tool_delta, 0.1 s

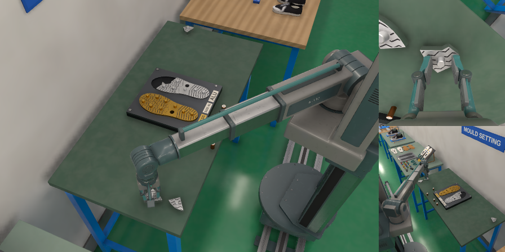R -144 1123 563, 0 100 0, -98 0 -22, 33. Base. Camera 2009, 0 79 61, 100 1 0

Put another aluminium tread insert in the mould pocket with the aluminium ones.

R500500500500500500467 B500500500
